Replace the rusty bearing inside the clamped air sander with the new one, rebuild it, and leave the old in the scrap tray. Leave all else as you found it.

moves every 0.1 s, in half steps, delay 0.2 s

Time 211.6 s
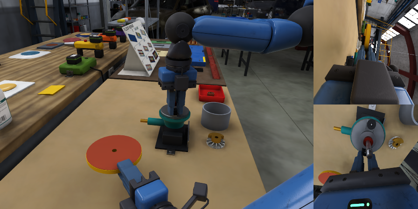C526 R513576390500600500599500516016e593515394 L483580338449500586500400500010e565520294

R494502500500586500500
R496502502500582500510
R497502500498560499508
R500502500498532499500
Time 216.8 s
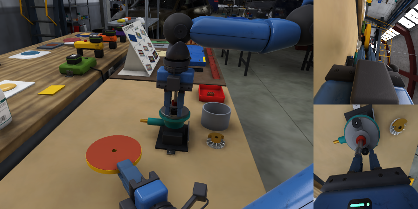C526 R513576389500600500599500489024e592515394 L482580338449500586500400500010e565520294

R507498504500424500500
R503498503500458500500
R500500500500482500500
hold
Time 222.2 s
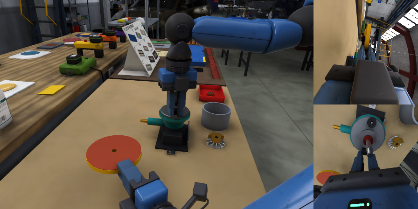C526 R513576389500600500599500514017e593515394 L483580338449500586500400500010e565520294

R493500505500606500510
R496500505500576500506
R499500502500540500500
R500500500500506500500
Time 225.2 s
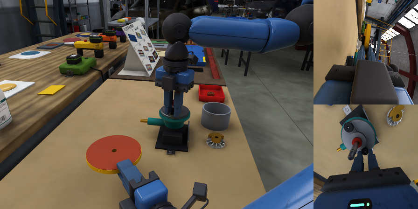C526 R511576390500600500582500443018e592514394 L482580338449500586500400500010e565520294

R500500500500506500500
R501500498500476500500
R504498495500438500500
R508498494500404500500
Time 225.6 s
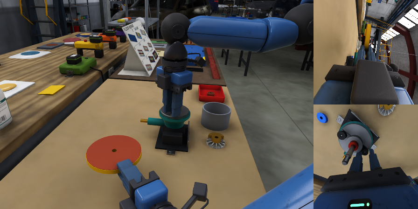C526 R511576390500600500568500426024e591514394 L482580338449500586500400500010e565520294

R510500498500390500500
R511500499500388500500
R510500501500388500500
R509500502500394500488
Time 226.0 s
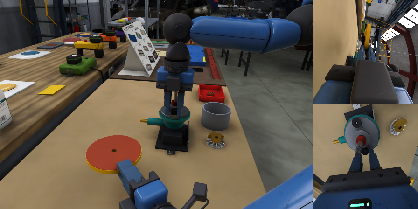C526 R513576389500600500599500489024e592515394 L482580338449500586500400500010e565520294

R506498502500426500500
R504498501500460500500
R500500500500494500500
R498500499500524500500
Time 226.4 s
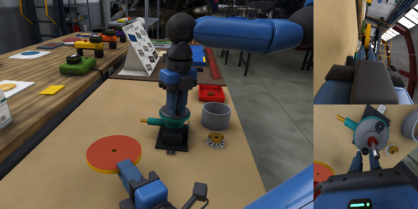C526 R514576389500600500585500553023e594516394 L482580338449500586500400500010e565520294

R494500498500562500500
R491500498500596500500
R490500499499610502500
R492500501500612500500
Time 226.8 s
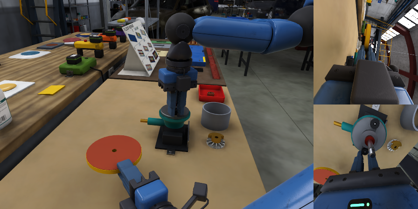C526 R514576389500600500597500524018e593515394 L483580338449500586500400500010e565520294

R492500503500612500500
R493500505500606500510
R496500505500574500506
R499500502500540500500
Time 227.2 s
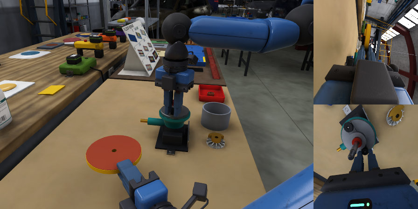C526 R511576389500600500582500443018e591514394 L482580338449500586500400500010e565520294

R500500500500506500500
R501500498500476500500
R505500497500438500500
R508498494500404500500
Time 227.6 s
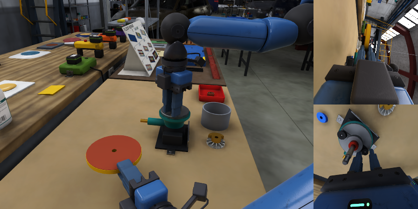C526 R511576390500600500568500426024e591514394 L482580338449500586500400500010e565520294

R510498495500390500500
R510500498500388500500
R510500501500390500500
R510500503500396500488
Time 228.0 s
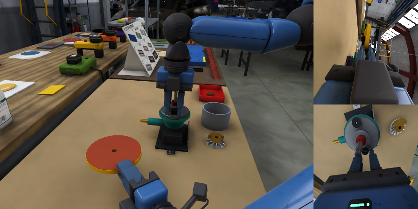C526 R513576389500600500599500489024e592515394 L482580338449500586500400500010e565520294

R507500504500424500500
R503498503500460500500
R500498500500494500500
R498500499500522500500
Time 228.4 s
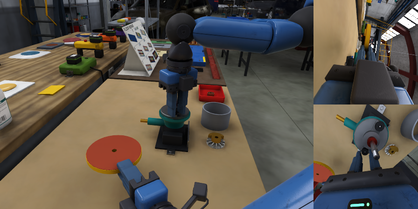C526 R514576389500600500585500553024e594516394 L482580338449500586500400500010e565520294

R494500498499562502500
R491500498500596500500
R490500499500610500500
R492500501500610500500
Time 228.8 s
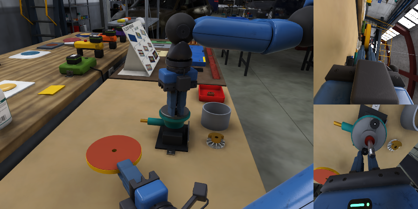C526 R514576389500600500597500524017e594515394 L483580338449500586500400500010e565520294

R492500503500610500500
R492500503500606500510
R495500503500576500507
R499500502500540500500
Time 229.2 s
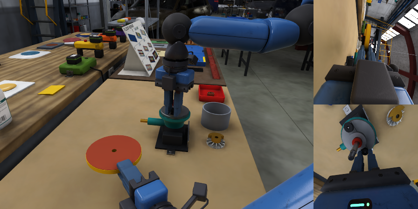C526 R512576390500600500582500443017e592514394 L482580338449500586500400500010e565520294

R500500500500506500500
R501500498500478500500
R504498495500438500500
R508498494500404500500
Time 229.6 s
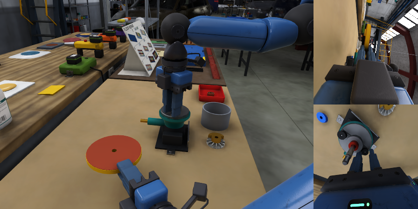C526 R511577390500600500568500426024e591514394 L482580338449500586500400500010e565520294

R511500496500390500500
R511500499500388500500
R510498501500388500500
R509500502500394500488
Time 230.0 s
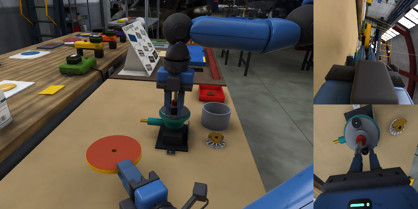C526 R513576389500600500599500489024e592515394 L482580338449500586500400500010e565520294

R506500502500424500500
R503498503500458500500
R502498501500482500500
hold
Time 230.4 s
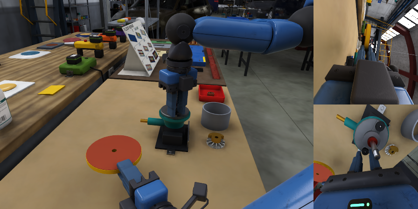C526 R514576389500600500585500553024e594515394 L482580338449500586500400500010e565520294

hold
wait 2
R498500499499512502500
R497500497499530502500
R494500498500564500500
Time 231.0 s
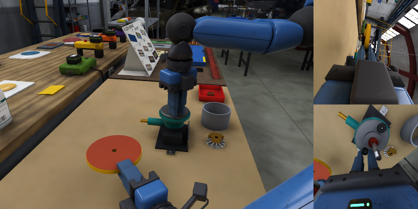C526 R514576390501600500582499557017e594516394 L483580338449500586500400500010e565520294

R491500498500596500500
R490500499500608500500
R492500501500610500500
R492500503500612500500
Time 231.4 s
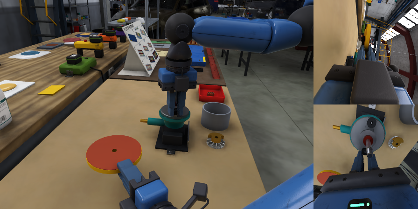C526 R513576389500600500599500514017e593515394 L483580338449500586500400500010e565520294

R493500505500606500510
R495500503500576500507
R499500502500540500500
R500500500500506500500
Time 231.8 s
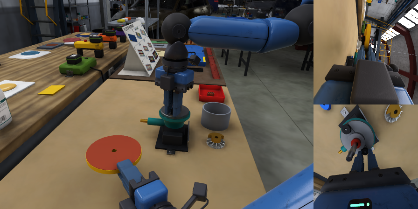C526 R511576390500600500576500436017e591514394 L482580338449500586500400500010e565520294

R501500498500476500500
R505498497500438500500
R508498497500404500500
R508500497500390500500
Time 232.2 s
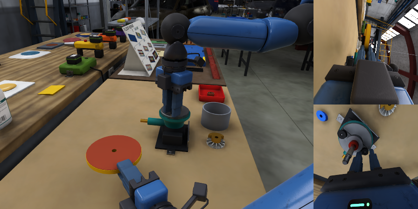C526 R511577390500600500570500429024e591514394 L482580338449500586500400500010e565520294

R510500498500388500500
R511500499500388500500
R512500502500394500488
R506498502500426500500
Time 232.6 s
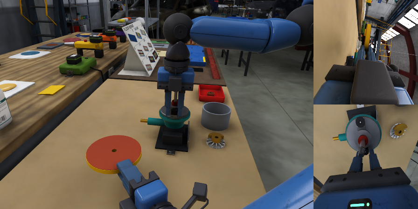C526 R513576389500600500600500500024e592515394 L482580338449500586500400500010e565520294

R502498501500462500500
R500500500500494500500
R498500499499522502500
R494500498499562502500
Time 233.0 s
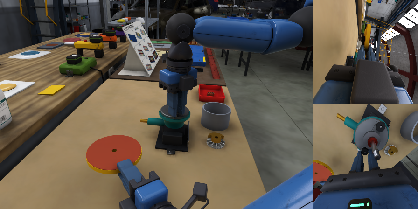C526 R514576389501600500584499554018e594515394 L483580338449500586500400500010e565520294

R491500498500596500500
R490500499500610500500
R490500502500612500500
R492500503500610500500
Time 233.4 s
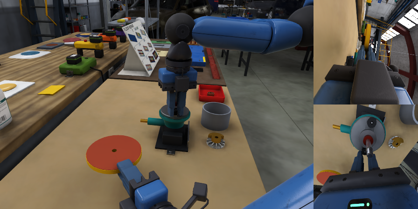C526 R513576389500600500599500514018e593515394 L483580338449500586500400500010e565520294

R493498505500606500510
R496498505500576500506
R499498502500540500500
R500498500500506500500
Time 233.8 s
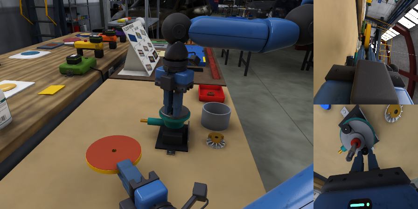C526 R511576390500600500577500436018e591514394 L482580338449500586500400500010e565520294

R501500498500476500500
R505500497500438500500
R510500495500404500500
R508500497500390500500
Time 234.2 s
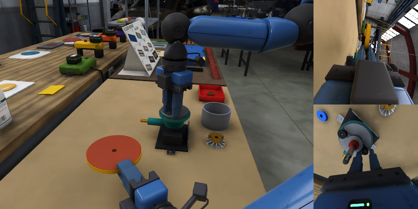C526 R511576390500600500570500429024e591514394 L483580338449500586500400500010e565520294

R510500498500388500500
R511500499500388500500
R512500502500394500488
R506498502502424501500
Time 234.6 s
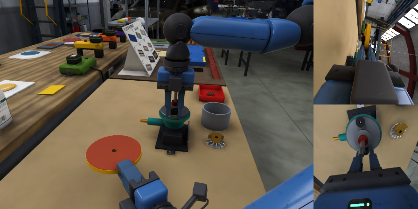C526 R513576389500600500600500500024e593515394 L482580338449500586500400500010e565520294

R503498503502460501500
R500500500500494500500
R498500499500524500500
R494500498500562500500
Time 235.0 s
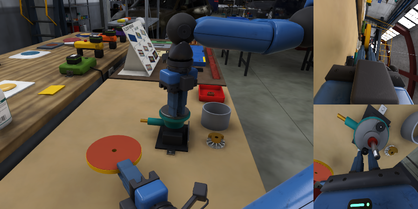C526 R514576389500600500584500555018e594516394 L483580338449500586500400500010e565520294

R491500498500596500500
R490500499500610500500
R490500502500612500500
R492500503500612500500
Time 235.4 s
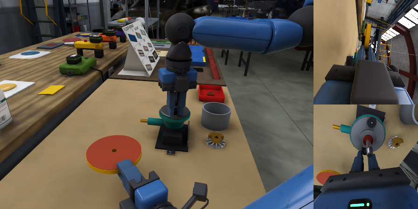C526 R513576389500600500599500514018e593515394 L483580338449500586500400500010e565520294

R493500505500606500510
R496500505500574500506
R499500502500540500500
R500498500500506500500
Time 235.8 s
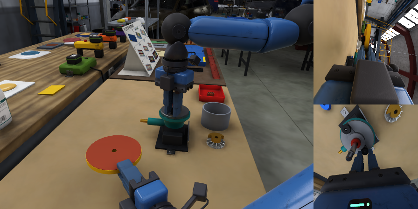C526 R511576390500600500576500435018e591514394 L482580338449500586500400500010e565520294

R501498498500476500500
R505500497500438500500
R507500495500404500500
R508498497500392500500
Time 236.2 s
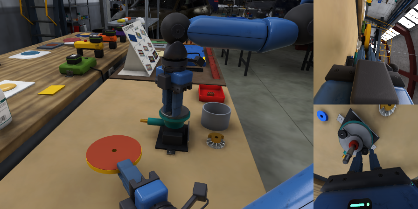C526 R511576390500600500570500429024e591514394 L482580338449500586500400500010e565520294

R510498498500390500500
R511500499500388500500
R512500502500394500488
R507500504500424500500
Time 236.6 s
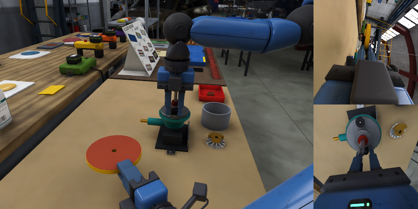C526 R513576389500600500600500499024e592515394 L482580338449500586500400500010e565520294

R503500503500458500500
R500500500500482500500
hold
hold
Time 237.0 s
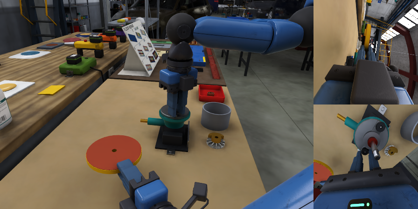C526 R514576389500600500583500555018e594516394 L483580338449500586500400500010e565520294

hold
hold
R498500499500512500500
R498498499500528500500
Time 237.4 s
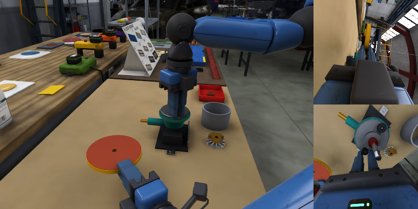C526 R514576390500600500582500557017e594516394 L483580338449500586500400500010e565520294

R494498498499562502500
R493498496499596502500
R491498498500610500500
R492498501500610500500
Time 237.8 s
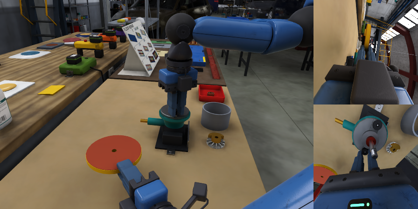C526 R514576389500600500594500534017e594515394 L482580338449500586500400500010e565520294

R492498503500610500500
R492498503500606500510
R495498503500576500507
R499498502500540500500
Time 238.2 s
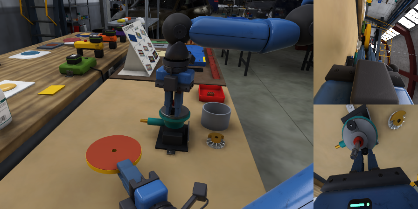C526 R512576389500600500588500452017e591514394 L482580338449500586500400500010e565520294

R500498500500506500500
R501500498500478500500
R505500497500438500500
R510500495500404500500
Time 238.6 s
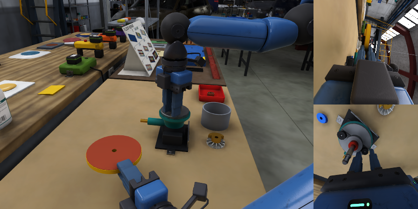C526 R511576390500600500566500425024e591514394 L483580338449500586500400500010e565520294

R511500496500392500500
R510500498500388500500
R510500501500388500500
R509500502500394500488
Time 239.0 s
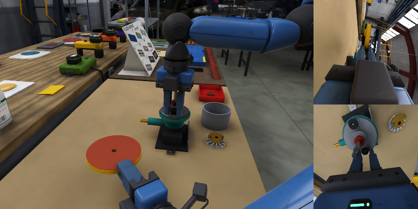C526 R512576389500600500598500478024e592515394 L482580338449500586500400500010e565520294

R506500502500424500500
R503498503500460500500
R502498501500494500500
R498498499499522502500
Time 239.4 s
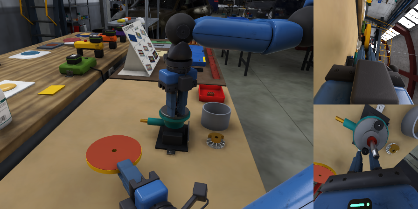C526 R514576389500600500587500550024e594515394 L482580338449500586500400500010e565520294

R494498498499562502500
R491500498502596501500
R490500499502610501500
R492498501500612500500
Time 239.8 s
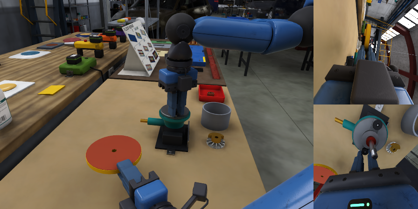C526 R514576389500600499594500534017e594515394 L482580338449500586500400500010e565520294

R492498503500612500500
R493498505500606500510
R496498505500576500507
R499498502500540500500
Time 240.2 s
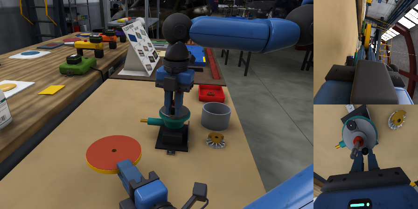C526 R512576389500600500588500452017e592515394 L482580338449500586500400500010e565520294

R500498500500510500500
R501498498500482500500
R505500497500446500500
R508500497500416500500
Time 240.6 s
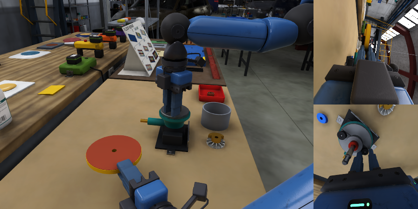C526 R511576390500600500565500424027e591514394 L482580338449500586500400500010e565520294

R508500499500404500500
R508500499500402500500
R507500501500400500500
R506500502500406500476
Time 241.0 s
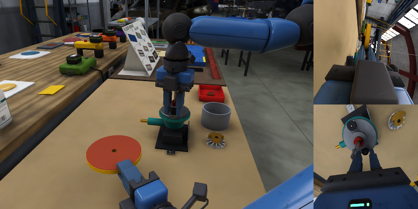C526 R512576389500600500596500471024e592515394 L482580338449500586500400500010e565520294

R506500502500434500500
R504498501500464500500
R502498501500484500500
hold
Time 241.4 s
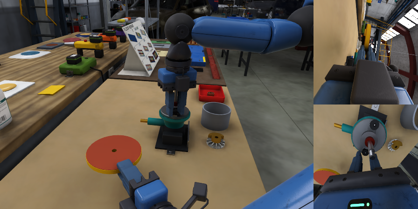C526 R514577390500600500594500535020e593515394 L482580338449500586500400500010e565520294

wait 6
R500496503
hold
hold
R499496502500524500500
R497496500500550500500
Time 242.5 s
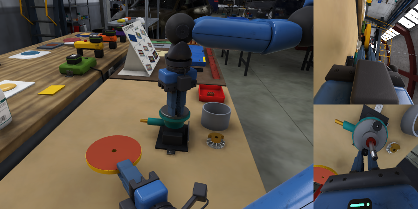C526 R514577390500600500591500541016e594515394 L482580338449500586500400500010e565520294

R497496500500560500500
R497496500502558501500
R499496502502546501500
R503498500500482500500
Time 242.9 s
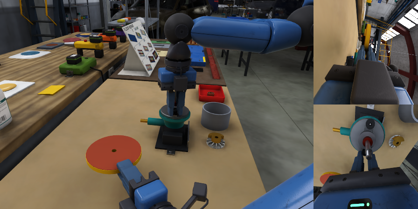C526 R513577390500600500599500514016e593515394 L482580338449500586500400500010e565520294

hold
hold
hold
hold
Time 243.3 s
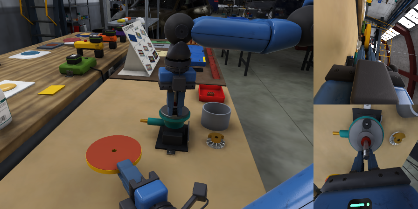C526 R513577390500600500600500510016e593515394 L482580338449500586500400500010e565520294

R501498498500514500500
R498498499500530500500
R498498499500538500500
R500500500500536500500
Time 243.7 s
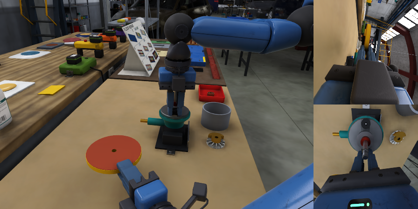C526 R513577390500600500600500503016e593515394 L482580338449500586500400500010e565520294

R500498500500526500500
R500498500500516500510
R502498501500508500507
hold
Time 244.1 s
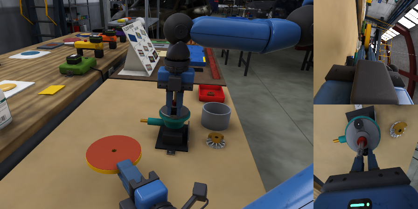C526 R513577390500600500599500483017e593515394 L482580338449500586500400500010e565520294

hold
hold
hold
hold
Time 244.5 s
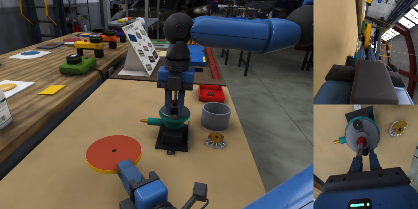C526 R513576390500600500598500481024e593515394 L483580338449500586500400500010e565520294

hold
R500502497
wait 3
R502480501
R506462500
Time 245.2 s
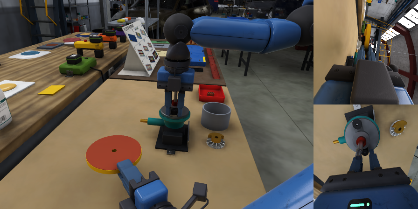C526 R513577390500600500598500481024e592515394 L482580338449500586500400500010e565520294

R531458492
R560466485500500500511
R580492489
R590522496500496500531
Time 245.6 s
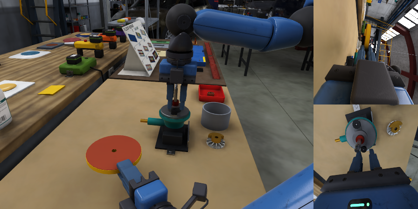C526 R515570389500600500598500481024e595516394 L482580338449500586500400500010e565520294

R591544504500494500500
R583558513498494499535
R571562516498494499500
R556560511500494500500
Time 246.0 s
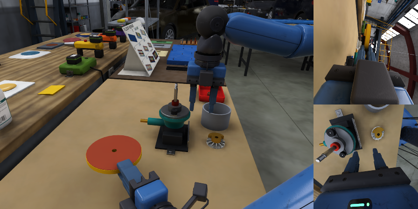C526 R534573388499600500599501483049e614521394 L483580338449500586500400500010e565520294

R535550506
R516536503
R506520502
hold
